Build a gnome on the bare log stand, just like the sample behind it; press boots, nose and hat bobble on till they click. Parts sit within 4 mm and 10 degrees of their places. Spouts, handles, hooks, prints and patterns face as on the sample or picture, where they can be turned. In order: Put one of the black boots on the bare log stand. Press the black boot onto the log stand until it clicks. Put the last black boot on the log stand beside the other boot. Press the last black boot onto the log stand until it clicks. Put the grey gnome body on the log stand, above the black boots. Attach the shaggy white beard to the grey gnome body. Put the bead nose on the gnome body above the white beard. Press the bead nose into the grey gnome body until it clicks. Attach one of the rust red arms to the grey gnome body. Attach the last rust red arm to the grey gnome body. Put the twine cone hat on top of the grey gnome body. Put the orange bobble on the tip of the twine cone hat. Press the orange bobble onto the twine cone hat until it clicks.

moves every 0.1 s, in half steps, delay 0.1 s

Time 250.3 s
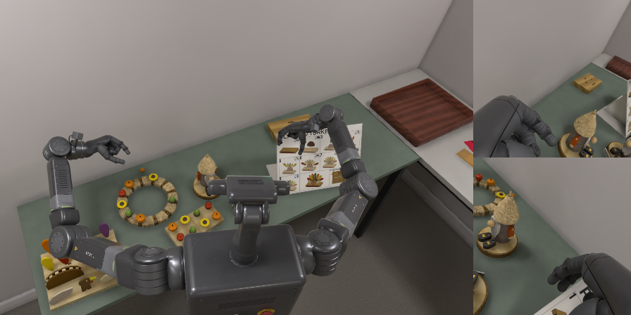C549 R580778510487597478418502558077t515500625i524593626m506593625r490540566l479539559e621748438 L422762478580557481477500403017t515475624i515430626m506456574r491460566l478461560e397762390

B502520424
B502518429
B501516436
B501514447
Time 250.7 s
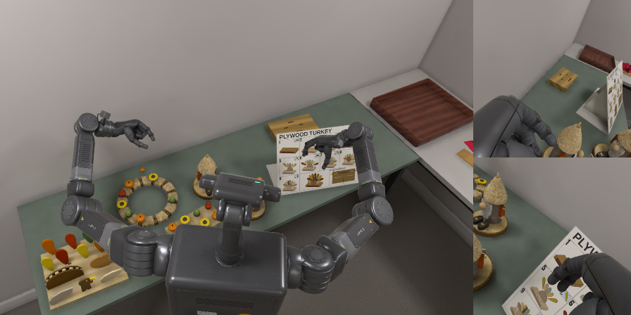C549 R602778494482597482433502574077t515500625i524593626m506593625r490540566l479539559e627748414 L441762496574557465457500410017t515475624i515430626m506456574r491460566l478461560e398762416

B501511459
B501507473
B500503487
hold
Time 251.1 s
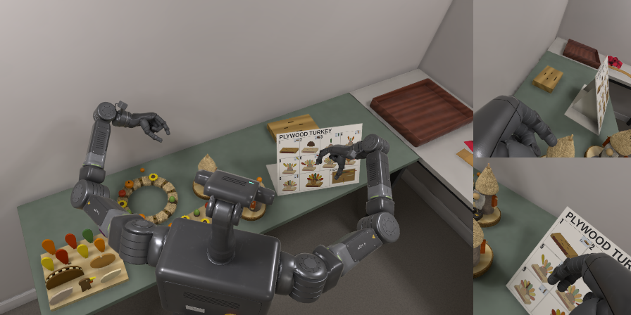C549 R612778484480597484441502581077t515500625i524593626m506593625r490540566l479539559e628748400 L452762503570557457448500415017t515475624i515430626m506456574r491460566l478461560e401762431

hold
hold
hold
hold
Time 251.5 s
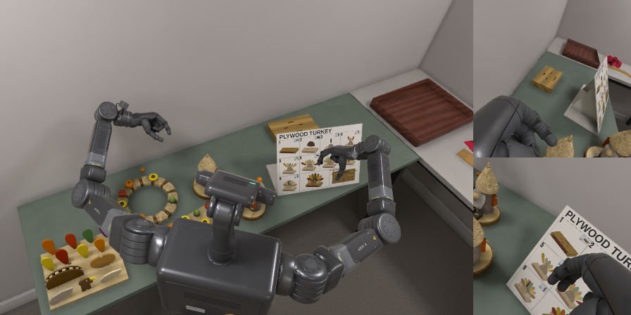C549 R612778484480597484441502581077t515500625i524593626m506593625r490540566l479539559e629748399 L452762503570557457448500415017t515475624i515430626m506456574r491460566l478461560e401762431

L494506500t500502500i500499500
L490514501500498497500
L480530504499494496500
L471546509500490494500
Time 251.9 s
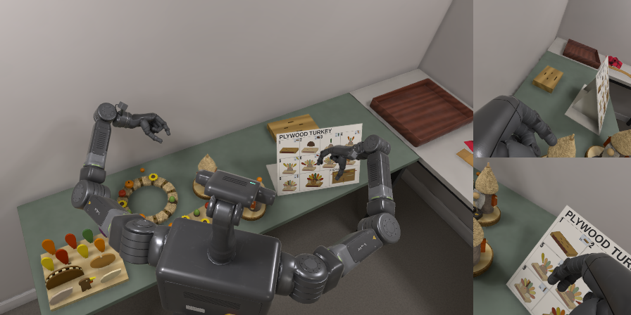C549 R612778484480597484441502581077t515500625i524593626m506593625r490540566l479539559e628748399 L450764504571556458449501414019t515477624i515430626m506456574r491460566l478461560e401764430

L458566512500484494500
L450582516500480494500
L443592517499476496500
L442596518499474498500
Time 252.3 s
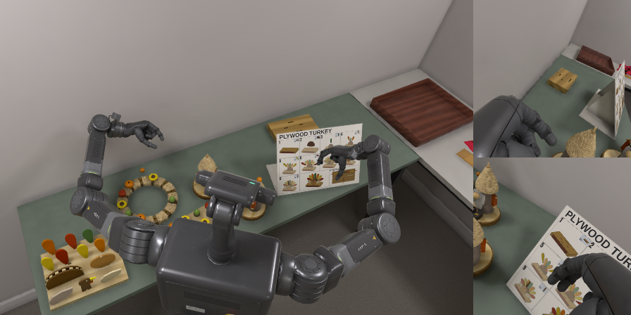C549 R612778484480597484441502581077t515500625i524593626m506593625r490540566l479539559e628748399 L443777507577554465458502409019t515477624i515430626m506456574r491460566l478461560e400767427

L439596518500470503500
L439598518500468506500
L439594518501466510500
L442594518500464513500
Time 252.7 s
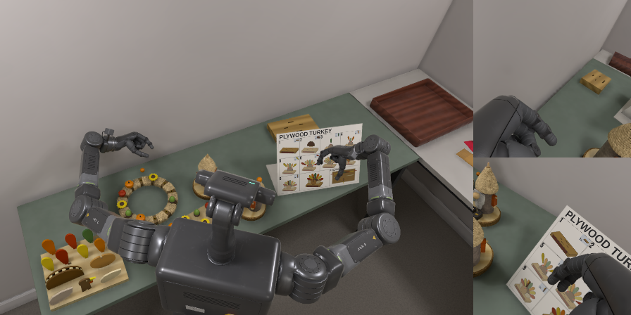C549 R612778484480597484441502581077t515500625i524593626m506593625r490540566l479539559e628748399 L431796512582554481476501403019t515477624i515430626m506456574r491460566l478461560e400773422

L442592518500464516500
L443592520498464520500e497514481
L447586518498466523500
L452582515499468524500
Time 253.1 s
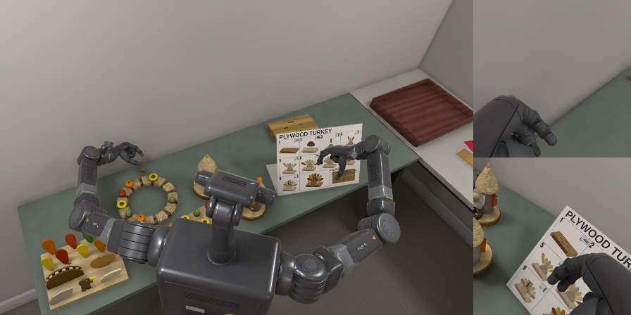C549 R612778484480597484441502581077t515500625i524593626m506593625r490540566l479539559e628748400 L419817517576565501502499400019t515477624i515430626m506456574r491460566l478461560e399777418

L462574511500474521500
L471560509499480517500
L484542506499488511500
L490528503499492508500
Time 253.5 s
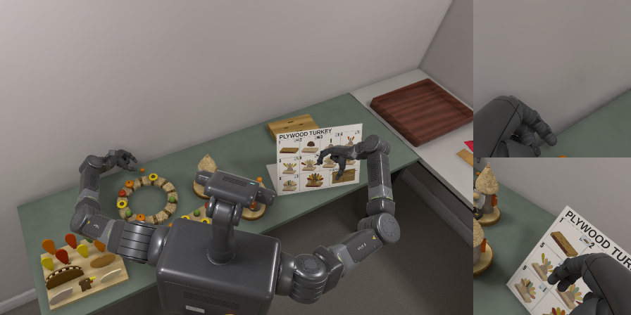C549 R612778484480597484441502581077t515500625i524593626m506593625r490540566l479539559e628748400 L412830520568573511516500401019t515477624i515430626m506456574r491460566l478461560e401780417

L496512501
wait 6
L499496498
hold
hold
hold
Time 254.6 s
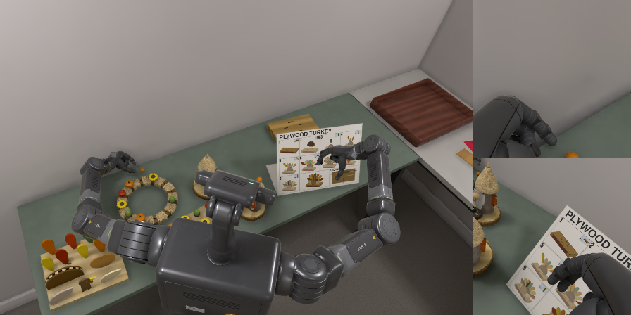C549 R612778484480597484441502581077t515500625i524593626m506593625r490540566l479539559e628748400 L411831520566574512518500402019t515477624i515430626m506456574r491460566l478461560e401780417

L506500500
L512506505
L522512510
L527518514
L527522514
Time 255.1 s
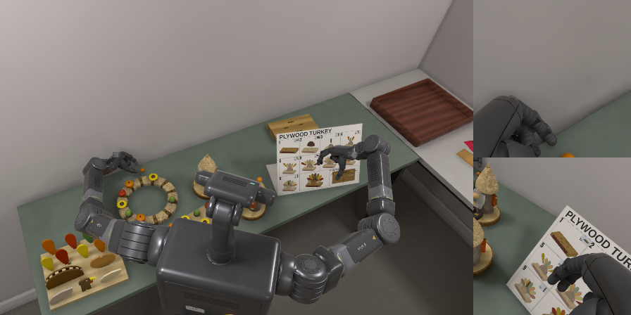C549 R612778484480597484441502581077t515500625i524593626m506593625r490540566l479539559e628748400 L414833522566574512518500402019t515477624i515430626m506456574r491460566l478461560e403781418

L528530511
L518528509
L511524504
L503514500
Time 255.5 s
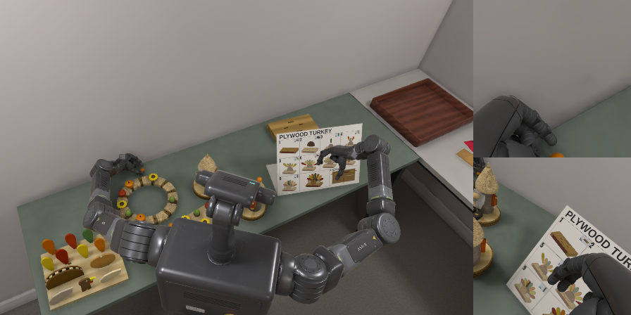C549 R612778484480597484441502581077t515500625i524593626m506593625r490540566l479539559e628748400 L418840524566574512518500402019t515477624i515430626m506456574r491460566l478461560e409782423

L502508496
L500502497
L500500497
hold
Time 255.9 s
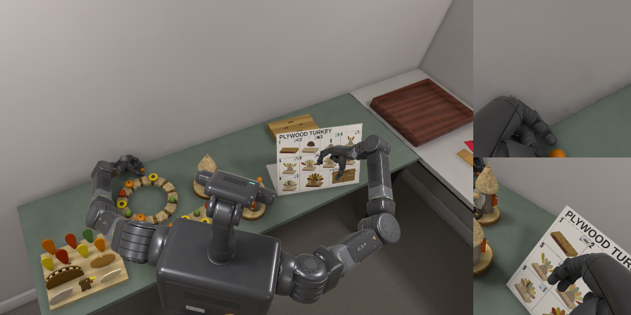C549 R612778484480597484441502581077t515500625i524593626m506593625r490540566l479539559e628748399 L419841524566574512518500402019t515477624i515430626m506456574r491460566l478461560e410783424

Lt500497500i500504500
Lt500495500i500506500
Li500506500
Lt499496500i500507499
Lt499496500i500507499
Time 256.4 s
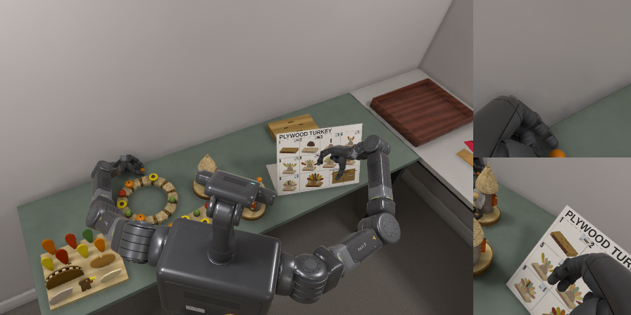C549 R612778484480597484441502581077t515500625i524593626m506593625r490540566l479539559e628748400 L419841524566574512518500402012t516473624i515435626m506456574r491460566l478461560e410783424

Li500506500
Lt499499500i500502500
Lt500495499i501504499
Lt500490497i501509496m500500497r500500497l501500497
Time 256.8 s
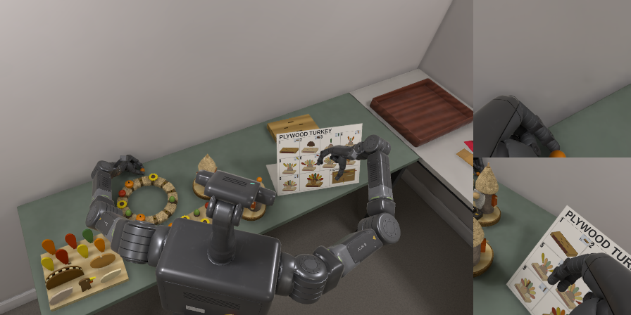C549 R612778484480597484441502581077t515500625i524593626m506593625r490540566l479539559e628748400 L419841524566574512518500402008t516472625i515439626m506456574r491460566l478461560e410783424

Lt500492498i501506498
Lt500494498i501504498m500500497r500500497
Lm500500497r499500497l501500497
Lt500495499m500500497
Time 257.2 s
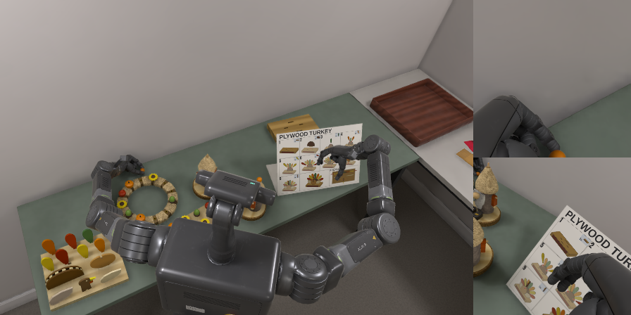C549 R612778484480597484441502581077t515500625i524593626m506593625r490540566l479539559e628748400 L419841524566574512518500402007t516471624i516440625m506456571r491460563l479461557e410783424

Lm500500497r500500497
Lm500500497r500499498l500499499
hold
L500492497
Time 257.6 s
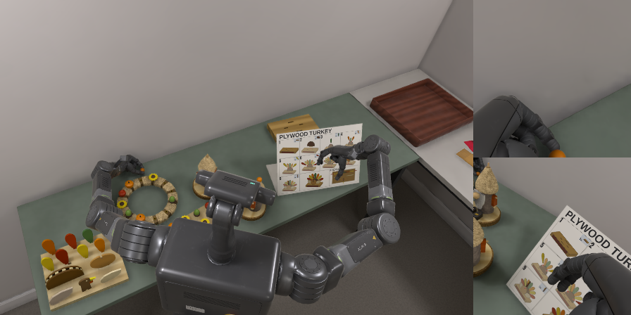C549 R612778484480597484441502581077t515500625i524593626m506593625r490540566l479539559e628748400 L419841524566574512518500402007t516470624i516440625m506456567r490459559l479460554e410783424

L500482497m500500499r500499499l500499499
L502466499
L506446498500502500500
L522428495500510497500
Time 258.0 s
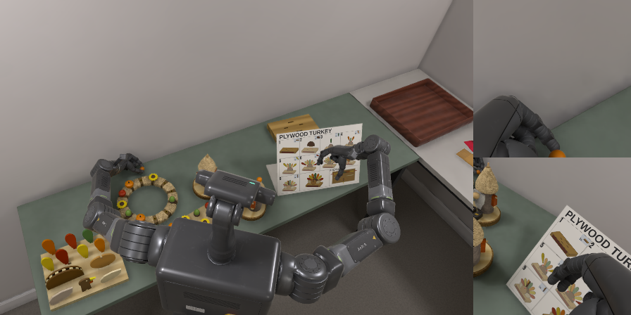C549 R612778484480597484441502581077t515500625i524593626m506593625r490540566l479539559e628748400 L419837524566574512518500402008t516471624i516440625m506456566r490459559l479459553e408783422

L545420488501522492500
L569418486501534489500t500493498i500506498m500500499r500499499
L584420484501540489500t501492498i501507498m500499498r499499498l500499499e497480518
L591422483502542490500t501490498i501509498l500499498
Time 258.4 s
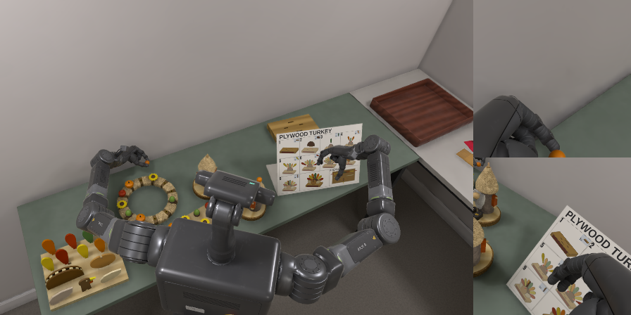C549 R612778484480597484441502581077t515500625i524593626m506593625r490540566l479539559e628748400 L430821522571570499499500400007t516470624i516440625m506456565r490458558l479459553e404779421

L594426481502542490500t501489497i502510497m500500498
L595428479502542493500t501488496i502512496m500500499r500499499
L600430478502542496500m500500499
L600430478502540499500
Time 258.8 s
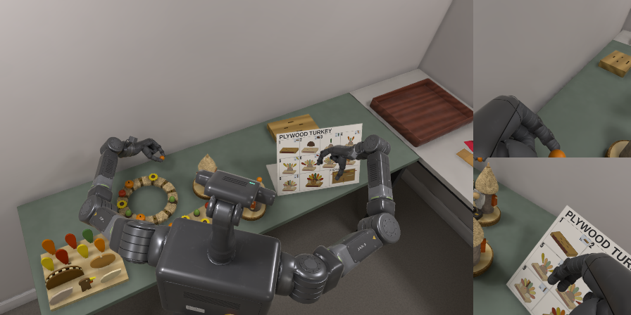C549 R612778484480597484441502581077t515500625i524593626m506593625r490540566l479539559e628748400 L449807517571567480472501404007t516469624i516440625m507455563r490457556l478458551e407777426

L600430478500538500500
L602428478501536502500
L605428479501534504500
L606432476502532509500t501490497i501511496r500500499
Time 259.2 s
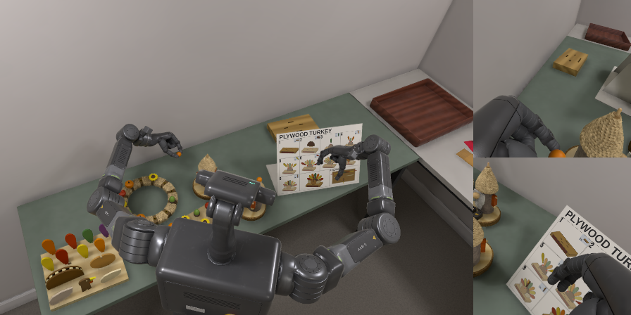C549 R612778484480597484441502581077t515500625i524593626m506593625r490540566l479539559e628748399 L465796513565568466452502412007t516469624i516440625m507455563r490457556l478458551e411774432

L604436477501530510500t501494499i501506498
L596448476501526510500t500496499i500504499r500501500e541474542
L585462480502522509500m500500501r500500501l500500501e540478534
L565482484502516509500m500500502e534486524
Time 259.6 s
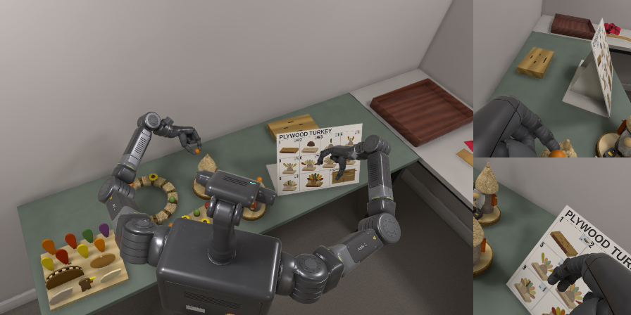C549 R612778484480597484441502581077t515500625i524593626m506593625r490540566l479539559e629748399 L484785508552572455436498423008t516470624i516440625m507455563r490458556l478458551e419770440

L545496488501510504500t501494499i501506499r500500501e527494516
L525504492500506503500
hold
hold
